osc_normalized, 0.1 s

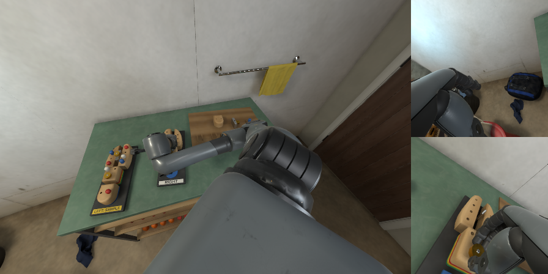R 454 -242 88, 0 0 -100, 62 -79 0, 18, tips 17 29 123, 25 63 125, 6 63 124, -14 42 56. L 414 443 356, 0 0 -100, -100 0 0, 96, tips 17 13 122, 29 -106 123, 6 -107 125, -18 -107 121. Base. Head -52 50. Camera 97 -61 629, 39 -51 -77, -79 -61 0

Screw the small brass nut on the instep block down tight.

[-0.001, 0.003, -0.001, 0.001, -0.001, 0.037, 0.58, 0.000, 0.000, 0.000, 0.000, 0.010, 0.000, 0.000, 0.010, 0.000, 0.000, 0.000, 0.000, 0.000, 0.000, 0.000, 0.000, 0.000, 0.000, -1.00, 0.000, 0.000, 0.000, 0.000, 0.000, 0.000, 0.000, 0.000, 0.000, 0.000, 0.000, 0.000, 0.000, 0.000, 0.000, 0.000, 0.000]
